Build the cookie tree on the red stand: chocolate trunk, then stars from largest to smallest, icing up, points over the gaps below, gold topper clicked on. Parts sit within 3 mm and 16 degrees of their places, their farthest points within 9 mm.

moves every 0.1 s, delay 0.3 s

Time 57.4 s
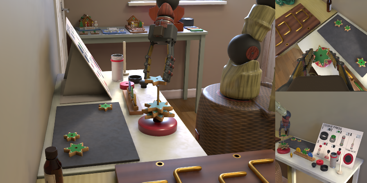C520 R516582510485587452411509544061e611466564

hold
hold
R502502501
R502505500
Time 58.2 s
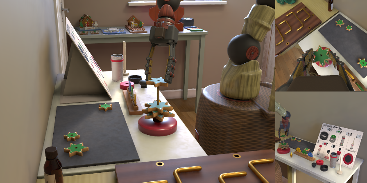C520 R516584510486587452411509544061e610466564

R501515501
R501519501
R501521501
R502522501
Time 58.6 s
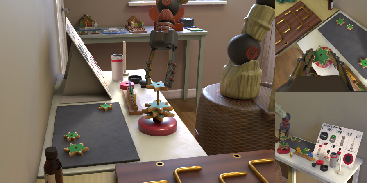C520 R516588510486587452411509544061e607467563

R502519501
R501516502
R501511502
R501507502
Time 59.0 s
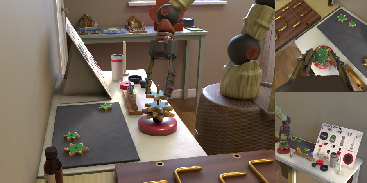C520 R516598510486587452411509544061e601469562

R501502501
hold
hold
hold
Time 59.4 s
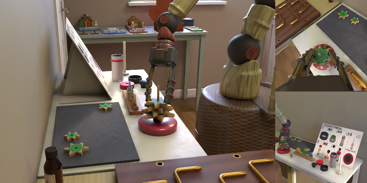C520 R516602510486587452411509544061e599470561

R501499501500500500511
hold
hold
hold
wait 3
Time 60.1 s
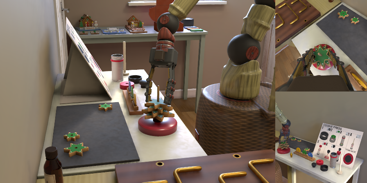C520 R516602510486587453411509544063e599470561

hold
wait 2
R499489499
R495481495
R485480482
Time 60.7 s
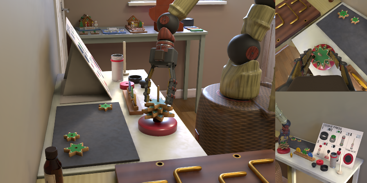C520 R516603510486587453411509544072e599470561

R474485469500501500500
R466490461
R462492461499502500500
R462494464499502500500
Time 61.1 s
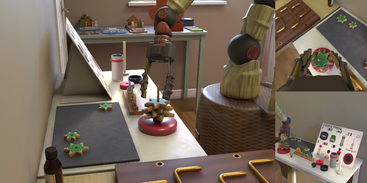C520 R510596503485587453411509544072e596469560

R461495466499502500500
R460498468
R458501469499501501500
R456505471499502501500
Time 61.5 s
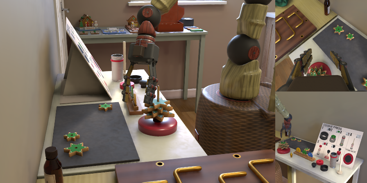C520 R494594487485587454412510547072e580470552

R455507473
R454510476499502500500
R454514479
R456519482499502501500
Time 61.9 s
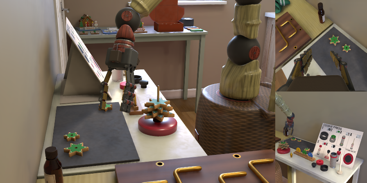C520 R475596474485587454413510548072e564476543

R459524485
R469529490
R480532495500501501500
R491527499
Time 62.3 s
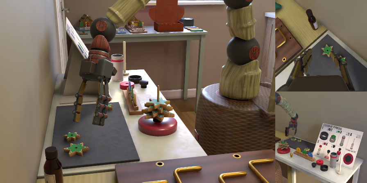C520 R456604466484587454414511550072e547487535

R498518501499501501500
R502508502
R502502503
hold
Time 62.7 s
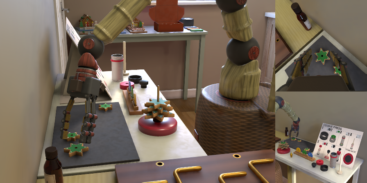C520 R450616463484587454414511550072e540494532

hold
R500507502
R500513502
R501514502
